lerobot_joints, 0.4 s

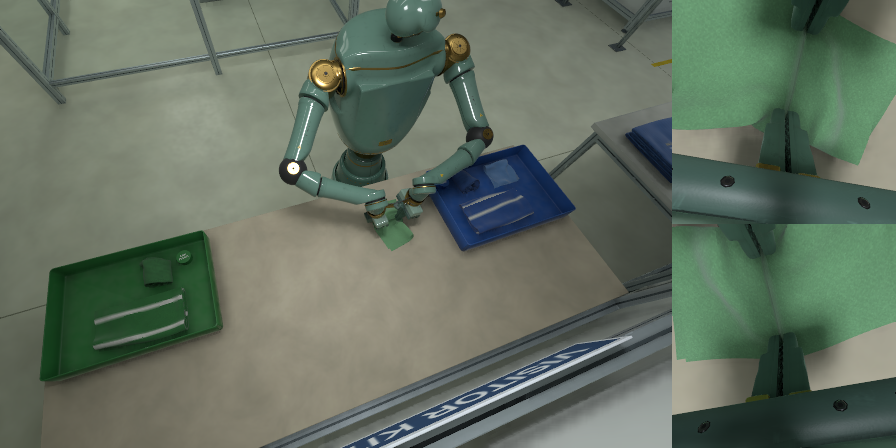R joints 66 40 -87 101 93 -79 -7, 436 -135 21, -1 23 -97, 100 0 -1, 2. L joints 68 11 -88 84 90 -84 8, 436 -44 22, -1 -23 -97, -100 0 1, 2. Torso joints 342. Base. Camera 888 -524 1094, -42 19 -89, 34 94 4
{"right_j1.pos": 66.4, "right_j2.pos": 39.9, "right_j3.pos": -86.7, "right_j4.pos": 100.7, "right_j5.pos": 93.4, "right_j6.pos": -79.4, "right_j7.pos": -6.8, "right_grip.pos": 2, "left_j1.pos": 67.8, "left_j2.pos": 10.6, "left_j3.pos": -88.4, "left_j4.pos": 83.6, "left_j5.pos": 90.5, "left_j6.pos": -84.0, "left_j7.pos": 7.5, "left_grip.pos": 2, "t1.pos": 342.2, "forward.pos": 0.0, "left.pos": 0.0, "turn_left.pos": 0.0}

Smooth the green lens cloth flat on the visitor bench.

{"right_j1.pos": 65.7, "right_j2.pos": 39.5, "right_j3.pos": -86.9, "right_j4.pos": 99.7, "right_j5.pos": 92.3, "right_j6.pos": -78.7, "right_j7.pos": -7.3, "right_grip.pos": 15, "left_j1.pos": 66.9, "left_j2.pos": 10.4, "left_j3.pos": -88.6, "left_j4.pos": 82.6, "left_j5.pos": 89.5, "left_j6.pos": -83.0, "left_j7.pos": 6.4, "left_grip.pos": 14, "t1.pos": 342.0, "forward.pos": 0.0, "left.pos": -0.1, "turn_left.pos": 0.0}
